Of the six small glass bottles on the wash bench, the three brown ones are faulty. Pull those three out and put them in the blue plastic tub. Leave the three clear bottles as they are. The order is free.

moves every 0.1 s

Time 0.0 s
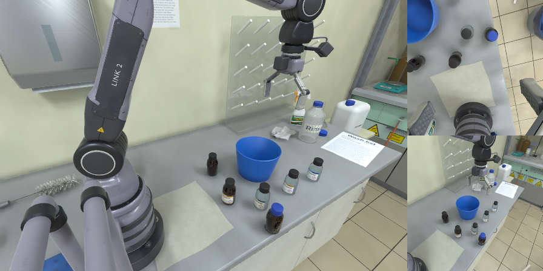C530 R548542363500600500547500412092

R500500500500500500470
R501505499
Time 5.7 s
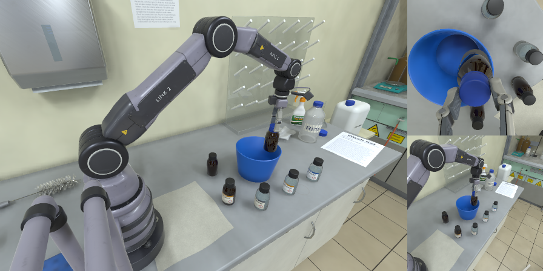C530 R567579408499600500501500400034

R505510536
R503509523
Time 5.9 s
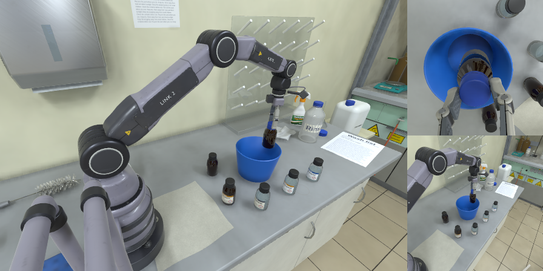C530 R568581416500600500501500400034

R502506510
hold
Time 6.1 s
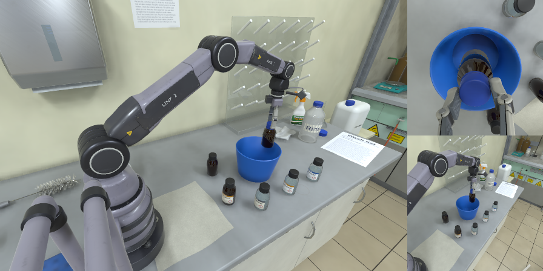C530 R569583419500600500501500400034

hold
R500499500
R500500500
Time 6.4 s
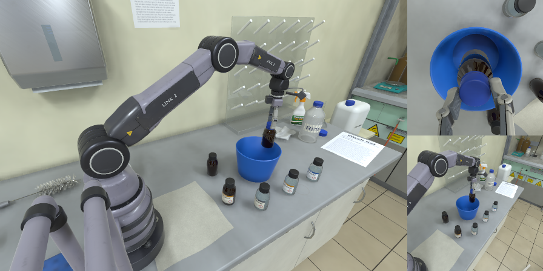C530 R569583419500600500501500400034

R500506500
R501515500
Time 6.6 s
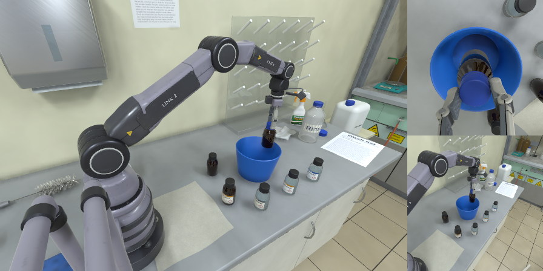C530 R569584420500600500501500400034

R501527500
R500536499
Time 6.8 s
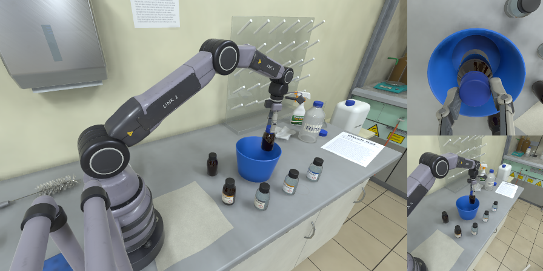C530 R569588420500600500501500400034

R500541499
R500541500
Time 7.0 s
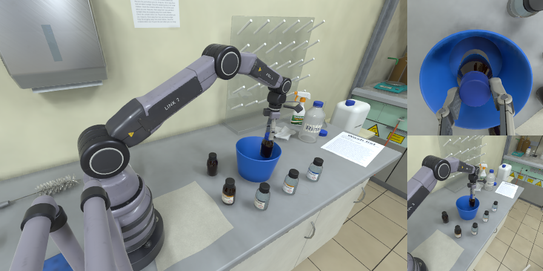C530 R569598419500600500501500400034

R500541500
R499539500
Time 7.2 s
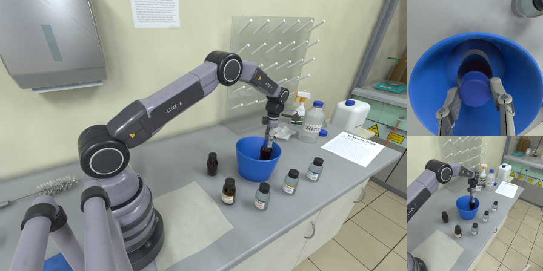C530 R569607420500600500501500400034

R499532500
R500523500
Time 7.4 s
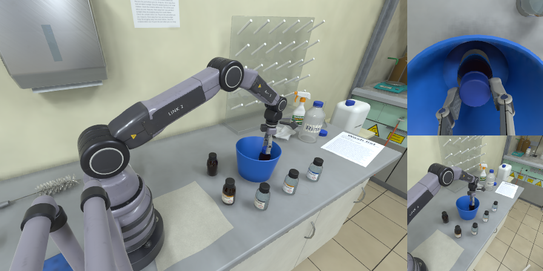C530 R569614419500600500501500400034

R500514500
R500509500
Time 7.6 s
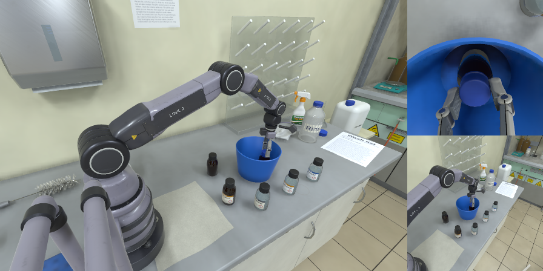C530 R569618420500600500501500400034

hold
hold
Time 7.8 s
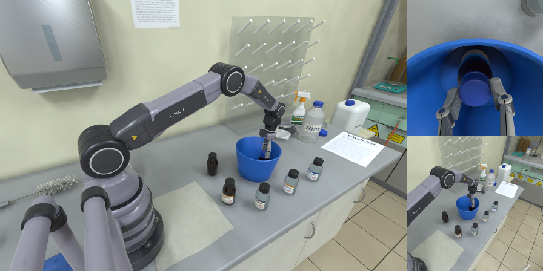C530 R569618420500600500501500400034

hold
R500500500500500500528
hold
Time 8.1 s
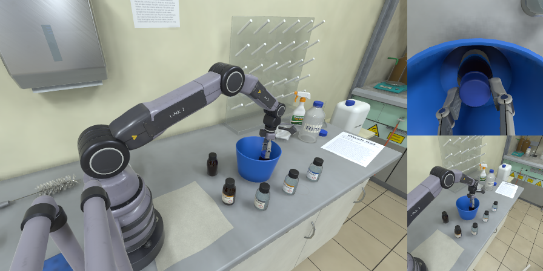C530 R569618420500600500501500400034

hold
hold
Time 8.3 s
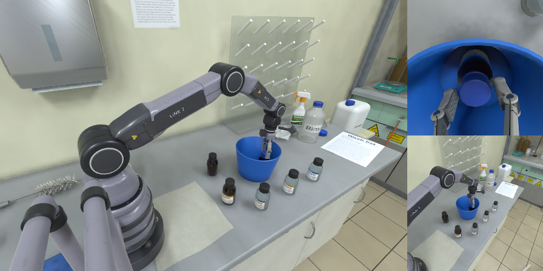C530 R569618420500600500501500400047

hold
hold
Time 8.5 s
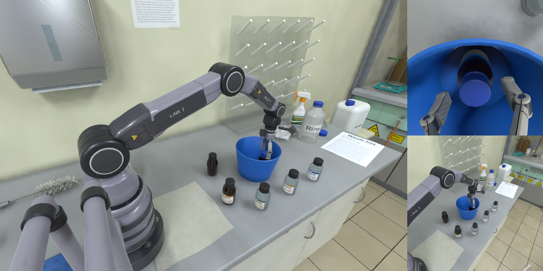C530 R569618420500600500501500400062

hold
hold
R500496500
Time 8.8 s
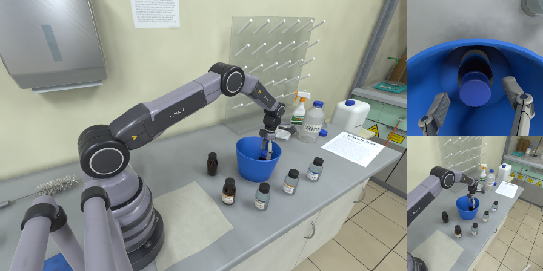C530 R569618420500600500501500400062

R500489500
R499478499
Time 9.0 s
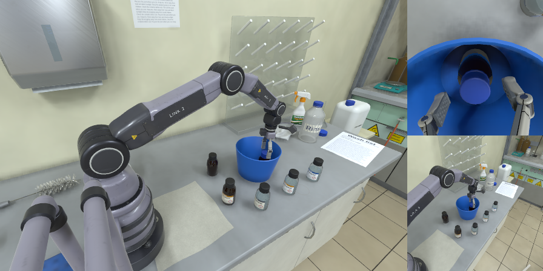C530 R569617420500600500501500400062

R497468497
R490466490
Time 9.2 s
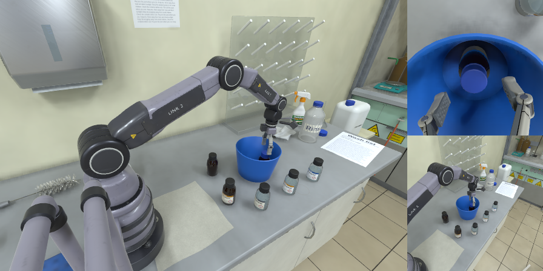C530 R568610419500600500501500400062

R478472478
R468480469500498501500
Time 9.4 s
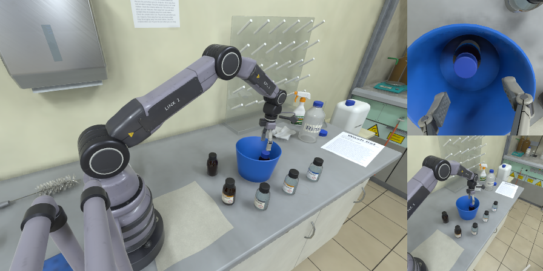C530 R564604415500600500501500400062

R463488464500497501500
R461495462500497500500
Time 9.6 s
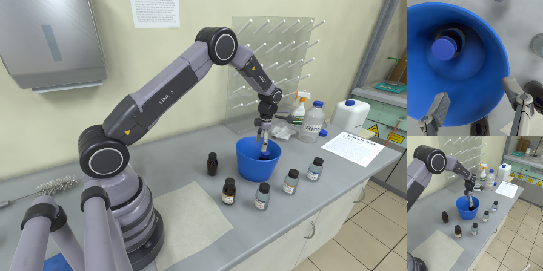C530 R556601408500600501503501400062

R460499461499497500500
R460502461499497500500
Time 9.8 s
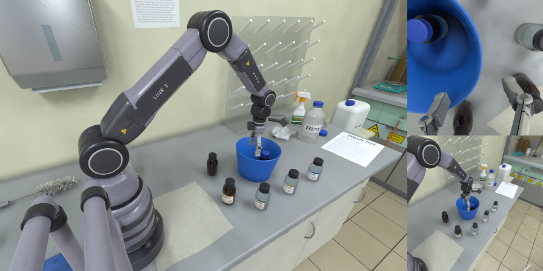C530 R548601400500600500505500400062

R460505461500497500500
R460507462500498501500
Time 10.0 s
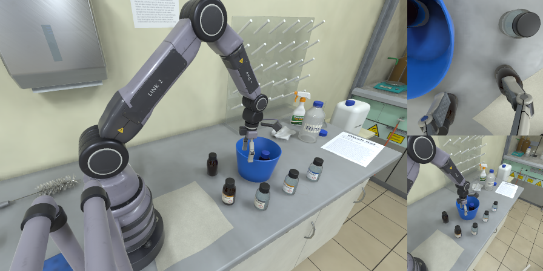C530 R540602392501600500507500400062

R461510463500498501500
R469511469
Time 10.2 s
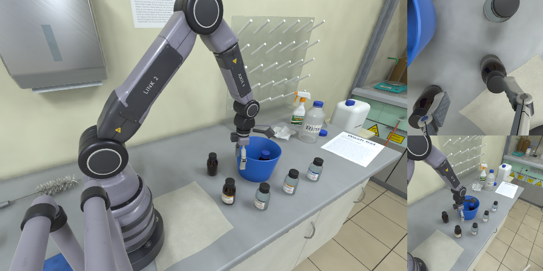C530 R531604384500600501509501400062

R479511479
R489508489
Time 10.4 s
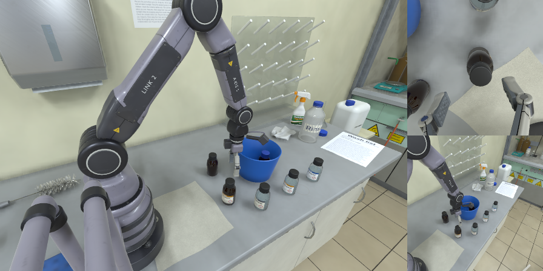C530 R527606380500600501509501400062

R495504496
hold
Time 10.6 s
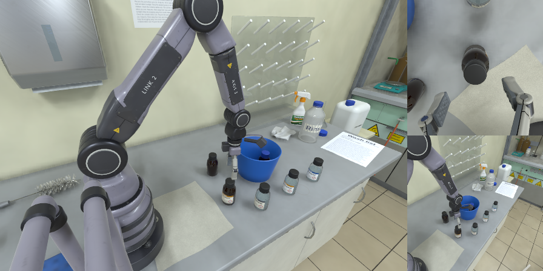C530 R525607379500600501509501400062

hold
hold
hold
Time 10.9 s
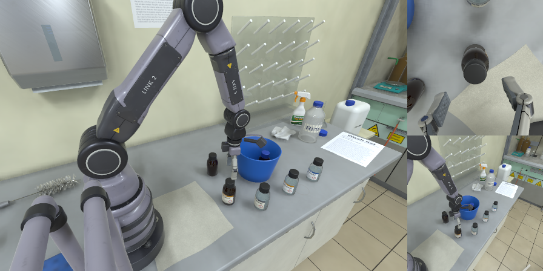C530 R525607379500600500509500400062

R501507500
R501515500
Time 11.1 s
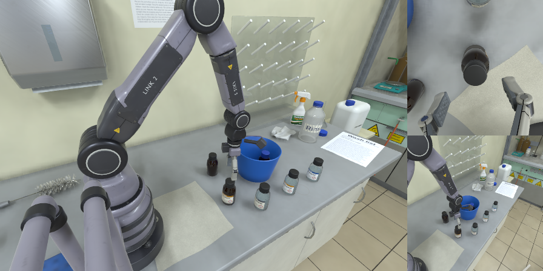C530 R525608379500600500509500400062

R501524500
R501529501
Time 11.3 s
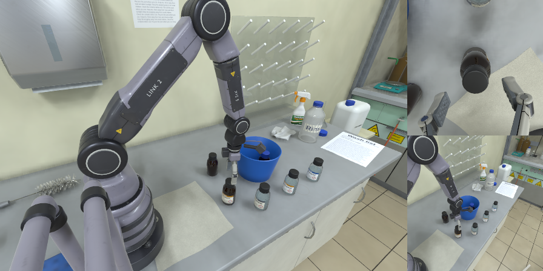C530 R526614379500600500509500400062

R500525500
R500517500
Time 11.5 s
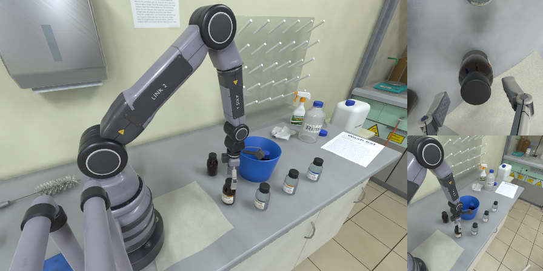C530 R526619379500600500509500400062

R500508500
R500503500
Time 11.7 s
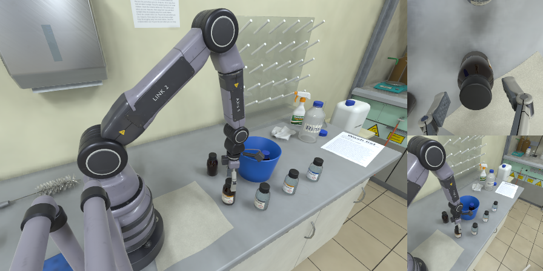C530 R526621379500600500509500400062

hold
hold
R500500500499500500460
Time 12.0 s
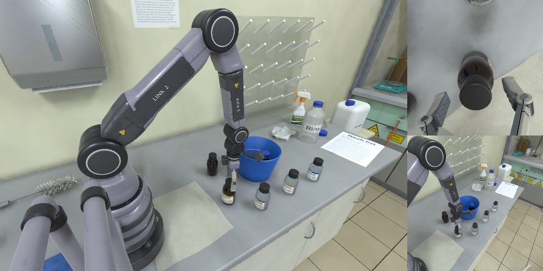C530 R526621379500600500509500400062

R500500500499500500460
R500500500500500500460
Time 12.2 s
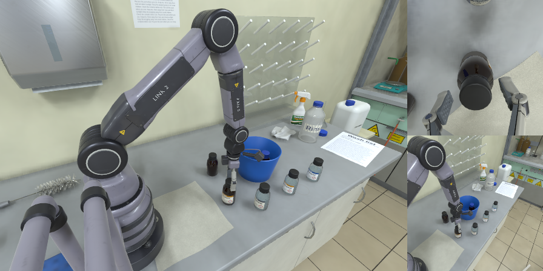C530 R526621379500600500509500400052

R500500500500500500460
R500500500500500500460
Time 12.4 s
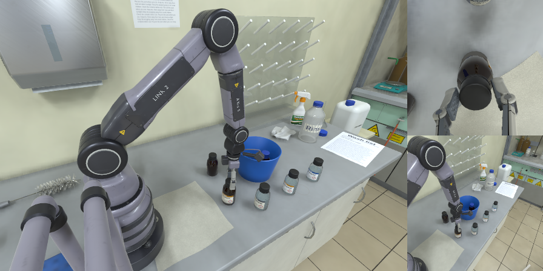C530 R526621379500600500509500400039

R500500500500500500461
hold
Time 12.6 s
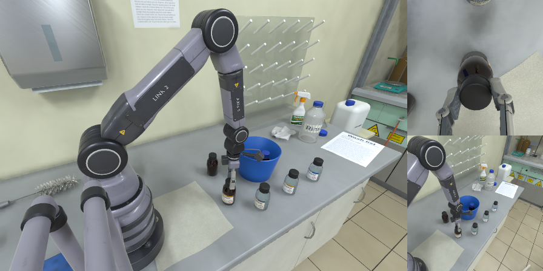C530 R526621379500600500509500400034

hold
R500496500
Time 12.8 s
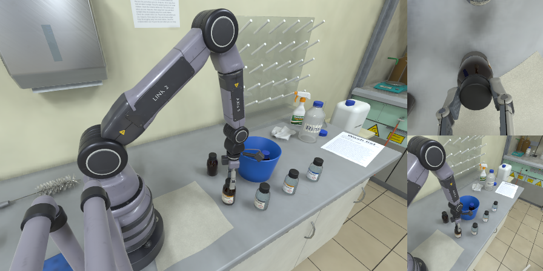C530 R526621379500600500509500400034

R500489500
R501476501500499500500
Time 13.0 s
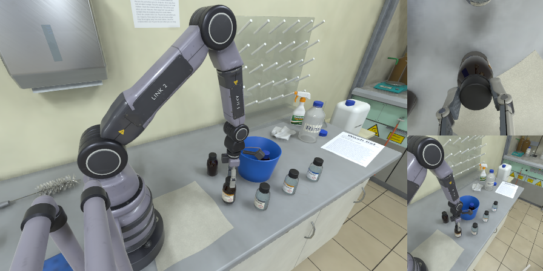C530 R526619379500600500509500400034

R501461501500497500500
R504451504500493500500
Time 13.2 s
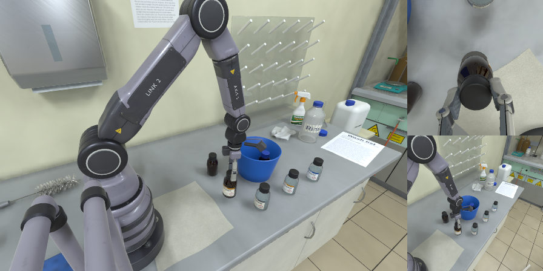C530 R526609379500600500512500401034

R507449509500489500500
R513451517500486500500
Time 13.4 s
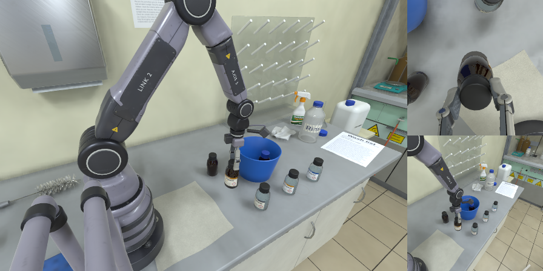C530 R528598381500600500521500402034

R518455523500484500500
R523463529501483500500
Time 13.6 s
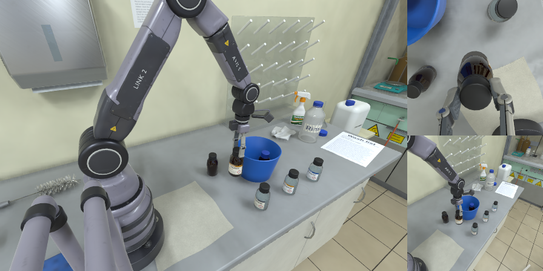C530 R532589386500600500532500405034

R527470535501484500500
R530479539500484500500
